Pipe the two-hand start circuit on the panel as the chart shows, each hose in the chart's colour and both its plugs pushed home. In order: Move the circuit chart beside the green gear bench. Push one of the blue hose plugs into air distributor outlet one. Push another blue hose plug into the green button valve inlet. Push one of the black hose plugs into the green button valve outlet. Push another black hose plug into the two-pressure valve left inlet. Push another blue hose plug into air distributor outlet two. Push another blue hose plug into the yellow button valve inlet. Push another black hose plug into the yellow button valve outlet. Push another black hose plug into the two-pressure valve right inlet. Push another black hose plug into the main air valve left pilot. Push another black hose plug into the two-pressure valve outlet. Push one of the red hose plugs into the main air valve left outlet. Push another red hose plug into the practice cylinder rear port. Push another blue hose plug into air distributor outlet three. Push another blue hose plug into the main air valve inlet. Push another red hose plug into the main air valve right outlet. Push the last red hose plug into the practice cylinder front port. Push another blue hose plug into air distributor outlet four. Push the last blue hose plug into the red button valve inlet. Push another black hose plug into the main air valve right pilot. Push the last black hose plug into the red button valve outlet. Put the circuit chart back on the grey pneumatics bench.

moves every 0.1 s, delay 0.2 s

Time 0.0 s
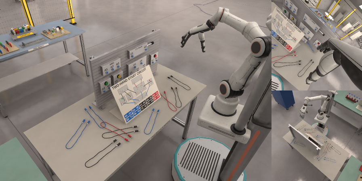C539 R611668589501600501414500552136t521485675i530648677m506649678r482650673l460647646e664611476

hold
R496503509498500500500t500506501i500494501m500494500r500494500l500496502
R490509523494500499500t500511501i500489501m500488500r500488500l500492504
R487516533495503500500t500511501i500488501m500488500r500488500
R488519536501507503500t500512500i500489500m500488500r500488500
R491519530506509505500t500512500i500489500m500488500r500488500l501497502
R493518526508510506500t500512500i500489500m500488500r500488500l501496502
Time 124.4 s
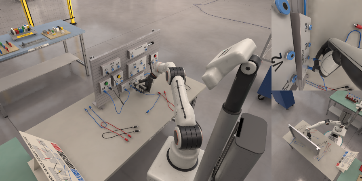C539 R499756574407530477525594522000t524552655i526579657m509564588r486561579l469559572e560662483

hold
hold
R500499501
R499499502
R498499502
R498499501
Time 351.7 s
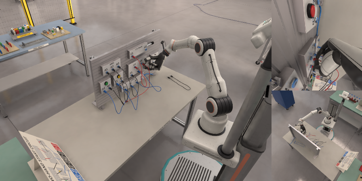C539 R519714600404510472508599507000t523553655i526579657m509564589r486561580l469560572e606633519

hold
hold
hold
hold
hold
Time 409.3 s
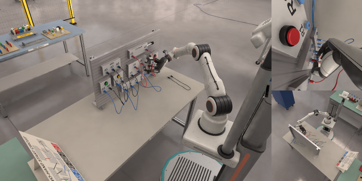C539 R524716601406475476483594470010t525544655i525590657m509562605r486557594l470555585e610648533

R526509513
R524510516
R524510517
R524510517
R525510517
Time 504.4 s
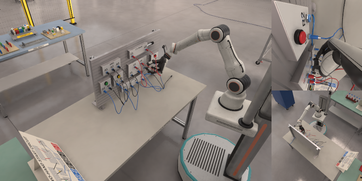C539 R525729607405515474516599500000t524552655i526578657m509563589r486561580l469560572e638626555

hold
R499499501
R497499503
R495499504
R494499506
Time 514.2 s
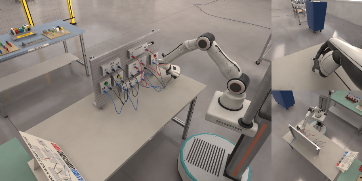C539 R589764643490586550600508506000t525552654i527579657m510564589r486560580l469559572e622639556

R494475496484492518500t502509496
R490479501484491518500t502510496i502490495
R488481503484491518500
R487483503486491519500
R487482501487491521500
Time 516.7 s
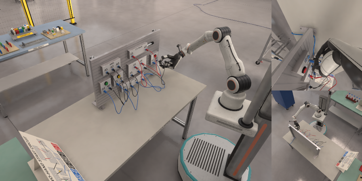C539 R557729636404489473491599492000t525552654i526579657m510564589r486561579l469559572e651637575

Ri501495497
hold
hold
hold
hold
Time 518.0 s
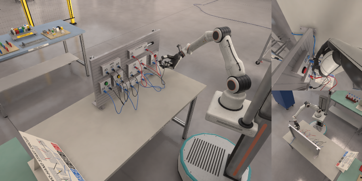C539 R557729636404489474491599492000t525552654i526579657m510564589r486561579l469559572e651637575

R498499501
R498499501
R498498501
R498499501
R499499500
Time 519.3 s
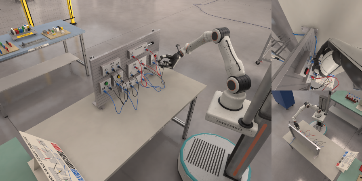C539 R555729638404489474491599492000t525552654i526579657m510564589r486561579l469559572e650638576

R499498500t502511495i502490494
R499498500t502512494i502488493
Rt502514493i502486492
R499498501t502516492i502484491
Rt503518491i503483490
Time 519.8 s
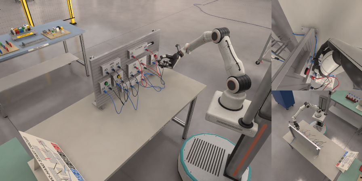C539 R554729638404489474491599492000t525553654i527579657m510564589r486561579l469559572e650639576

Rt503519490i503482489
R499499500t504519490
hold
R499498501
hold
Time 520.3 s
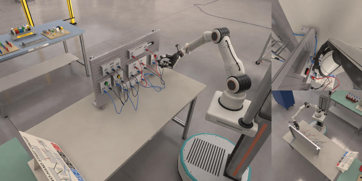C539 R554729638404489474491599492000t525553654i528579657m510564589r486561579l469559572e650639576

R497497503
R494497505
R492497506
R491497507
hold
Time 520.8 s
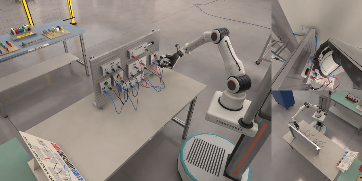C539 R554729639404489474491599491000t523553654i529579657m510564589r486561579l469559572e650640577

hold
Rt504518491
hold
hold
R495497503
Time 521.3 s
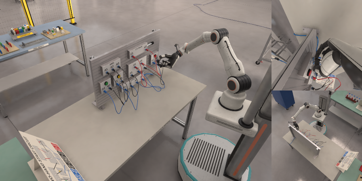C539 R552729640404489474491599492000t522553654i529579657m510564589r486561579l469559572e649641577

R494497503
R494497503
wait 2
R493497504
R491497505
hold
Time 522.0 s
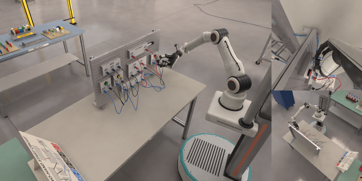C539 R552729641404489474491599491000t521553654i529579657m510564589r486561579l469559572e649641578

hold
R496497502
R499497499
R499497498
hold
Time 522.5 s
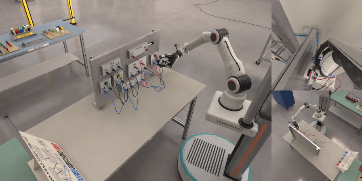C539 R552729640404489474491599491000t521553654i529579657m510564589r486561579l469559572e649641578

hold
R501499499500500500500
hold
hold
hold
Rt503511495i499487493
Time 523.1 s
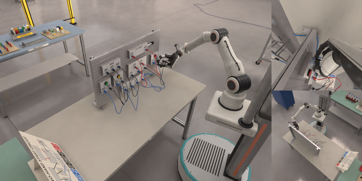C539 R552729640404490474491599491000t521553654i530579657m510564589r486561579l469559572e649640577

Rt501502499i500498499
Rt500499500i501501500
R500499498t500498500i501502500
Rt500497500i501503500
Rt500497500i500503500
Rt501495500i499505500m500499505r500498503l501498503
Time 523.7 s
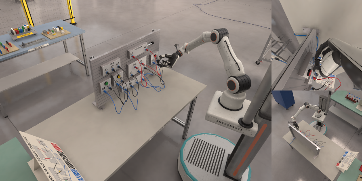C539 R552729640404489474491599491000t521552654i529580657m510564589r486561579l469559572e649640577

Rt502495500i497504499m500499508r500499505l500499505
Rt502498500m499499508r500495507l501497508
Ri498501500m499500509r500498508
R503499497t501501500i498500500m499500508r500500505l500500504
R509498491m500500507r500501505l500500502
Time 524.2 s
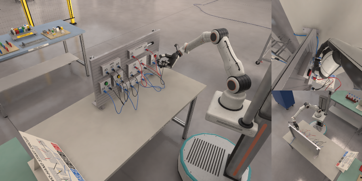C539 R552729640404489474491599491007t523546654i527586656m509562597r486557586l469557579e649640577

R512497488501499501500m500500503r500500503l500500502
R508497492m500500502r500500503l501499503
R502499497r500500502
R500499499500500500500
Rt500504500i500495500r500499501
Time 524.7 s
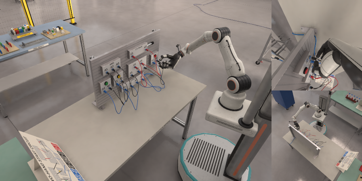C539 R556729637404489474491599492006t524547654i525586657m509562605r486558592l469556583e651638576

Rt500505500
Ri500495500
Rt501503501i501495500
Rt501502501i501494500
Rt500503500i500500499
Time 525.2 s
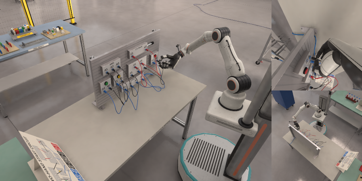C539 R555729637404489474491599492000t524552654i525582657m509562605r486557594l470556584e651638576

Rt500501498i500497498
Rt500503497i500496497m500500498r500500498l501500499
Rt501502498i501495498m500500497r500501497l501500498
Rm500500496r500501497l500500497
Rt501504499i501496499m500500497r500501497
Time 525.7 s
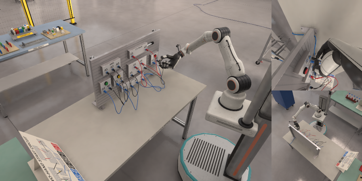C539 R555729637404489474491599492000t524553654i526579656m509562604r486557593l470556584e651638576

Ri501495498m500500497r500500497l500501498
Rt501505498l501501498
Rt501507497i501494497m500500498r499500498
hold
R500499500t501508497i501492497m500500498r500501498l500500499
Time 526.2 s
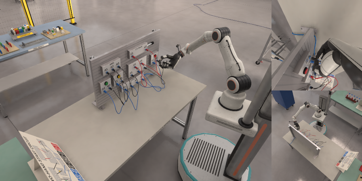C539 R556729637404489474491599492000t525553654i526579657m509562599r486558588l470557580e651638576

hold
Rt501509496i501491496m500500498r500501498l500500498
hold
R499498500t502510495i502490495m500500498r499501498
hold
Rt502512494i502489494m500500498l501501499
hold
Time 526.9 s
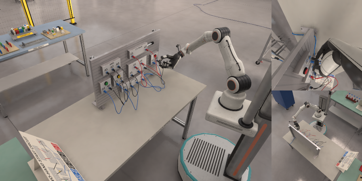C539 R556729637404489474491599492000t524553655i526578657m509562596r486559585l469557578e651638576

R499499500
Rt502513493i502488493m500501499r500500498l500500499
R498498501
R496498503t503515492i503487492m500500498l500500498
R494498505
R492498506t504516492i503486492m500500498r500501499
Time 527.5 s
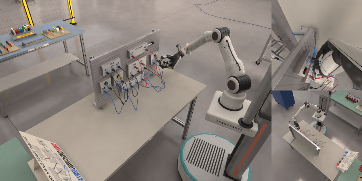C539 R555729637404489474491599492000t523553655i526578657m509563594r486559583l469558576e650638576

R492498506
Rt504516492i503484491r500501498l501501499
hold
Rt506517491i501482489m500501499
hold
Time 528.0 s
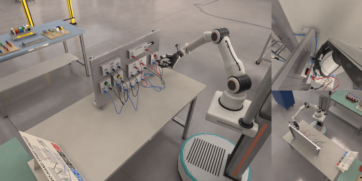C539 R554729639404489474491599492000t521553654i532579658m509563592r486560582l469558574e650640577

R497497499t509519490i496482489m500500498r500501499l500500499
R500498496
R502498494
R502498495
hold
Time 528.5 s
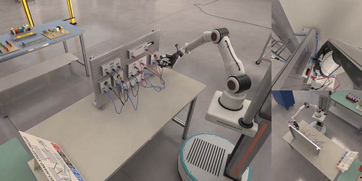C539 R554729639404489474491599492000t521553654i526579657m509563590r486561581l469559573e650639577

hold
R501499499
hold
hold
hold
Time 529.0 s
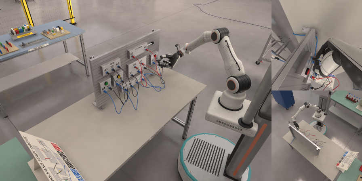C539 R554729639404489474491599492000t523553654i526579657m509563590r486561580l469559573e650639577

Rt504519490m500501499r499501499l500501499
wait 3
Rt502515492i503484491
Rt501506497i501494497
R501499498t500499500i500501500
Rr501500500l499500500
Rt500498500i500502500
R500499498t500497500i500503500
Rt500494500i499507499m500499502r499499501l501499501
Rt501490500i499511499m500499508r500497504l503496504
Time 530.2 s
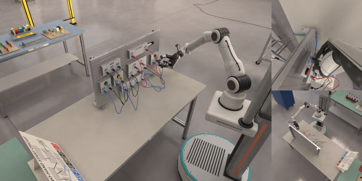C539 R554729639404489474491599492000t523551655i526581657m509564589r486562580l467560572e650639576

Rt500486502i498514500m500497511r500495506l502498504
Rt499484505i498516502m500498511r500498508l502498508
Rt497484513i497515510m500500508l501499506
Rt495491509m500501505r500500504l501499503
Rt498496505r500500503l500500502
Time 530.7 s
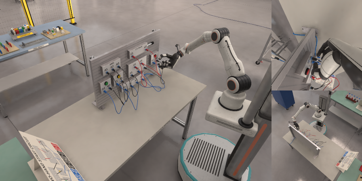C539 R554729638404489474491599492026t522533658i523600658m509561601r486557587l469556579e650639576

Rm500500502r500500503l500500503
Ri500500501r500500503
Rt501499500r500500503l501500502
Rt501499500l501500501
Rr500500501
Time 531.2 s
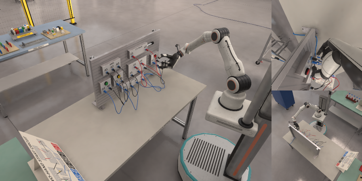C539 R554729638404489474491599492036t520527666i522607667m509562605r486558592l469556584e650639576

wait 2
R502499499
R509499503
R517500506
R525501502
R529501495501499500500
R530491494509495502500
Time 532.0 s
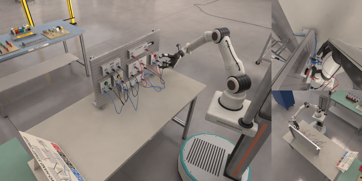C539 R558729640404489474491599492037t521526666i522607667m509562605r486558594l470556584e652639577

R529481496519489504500
R524475493524484504500
R519472487526481504500
R511471477525480504500
R503470469524478503500
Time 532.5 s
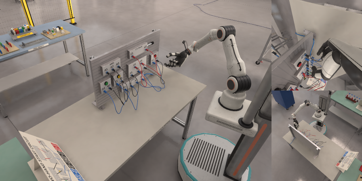C539 R574722636411495455485597517037t521526666i522607667m509562605r486558594l470556584e660632573

R496469461523476503500
R491469455521475504500
R488469450519475505500
R485469448519474505500
R485469447519474506500
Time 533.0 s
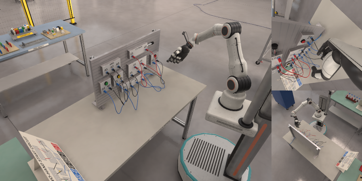C539 R575709618433513427468584545037t521526666i522607667m509562605r486558594l470556584e660623562

R484469445519474507500
R485471447518475507500
R484472447518475508500
R483475450518475509500
R481477450518474510500
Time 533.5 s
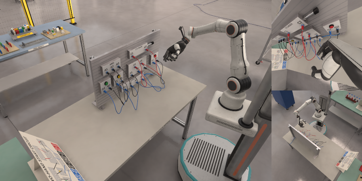C539 R569695590468538413438561549037t521526666i522607667m509562606r486558594l470556584e659614544

R479481452517475509500
R477484451517475509500
R476487451517475509500
R475489450517475509500
R474491448517474509500
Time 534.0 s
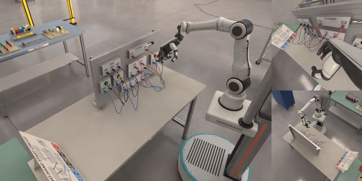C539 R559685561502566425409532526037t521526666i522607667m509562606r486558594l470556584e658610530

R474493448516475509500
R474494447516475509500
R475496448516475509500
R475496448515475510500
R475497448515474510500
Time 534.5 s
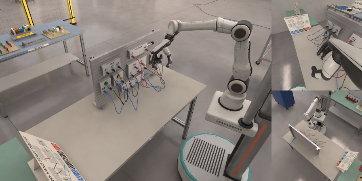C539 R545683535520588457402516486037t521526666i522607667m509562606r486558594l470556584e654610523

R476497450514475511500
R477498453513477511500
R481497460511480511500
R484498466509483509500
R487498472507486508500
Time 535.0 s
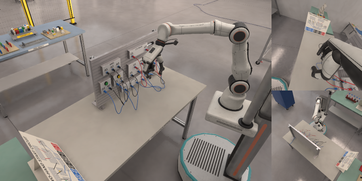C539 R533682513517598490415510449037t521526666i522607667m509562606r486558594l470556584e649611519

R490497477505489507500
R495498488502494505500
R500499497500498502500
hold
R501499501
